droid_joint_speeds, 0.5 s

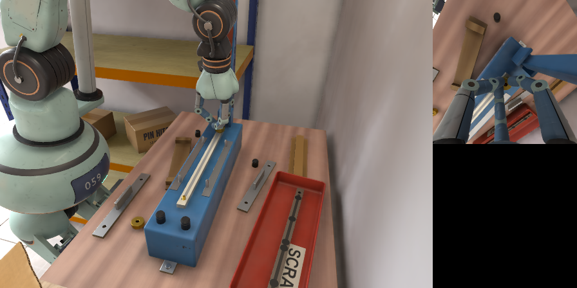R joints -11 7 119 10 44 -10, 367 110 107, -1 15 -99, 97 23 2, 7, tips 0 -9 143, 10 8 144, -10 -7 139. Torso joints 208. Base. Camera 570 -490 453, -27 79 -54, 94 33 1

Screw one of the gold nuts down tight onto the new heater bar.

[0.06, -0.01, 0.01, 0.16, 0.02, -0.91, 0.77, 0.000, -0.055, 0.020, 0.060, 0.034, 0.030, -0.060, 0.029, 0.027, 0.000, 0.000, 0.000, 0.000]
